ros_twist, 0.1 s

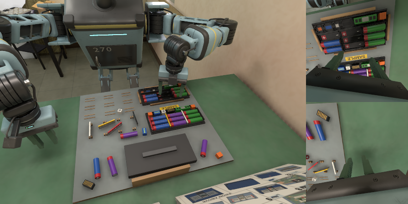R 655 -180 96, 0 0 -100, 30 -95 0, 28. L 448 255 73, 0 0 -100, 28 96 0, 78. Base. Camera 964 91 546, -70 12 -71, 14 99 3

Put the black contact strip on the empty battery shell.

right_twist: {linear: {x: 0.000, y: 0.000, z: 0.000}, angular: {x: 0.00, y: 0.00, z: 0.00}}
right_gripper: {position: 0.028}
left_twist: {linear: {x: 0.134, y: -0.245, z: 0.003}, angular: {x: 0.01, y: 0.02, z: -1.64}}
left_gripper: {position: 0.078}
cmd_vel: {linear: {x: 0.000, y: 0.000}, angular: {z: 0.00}}
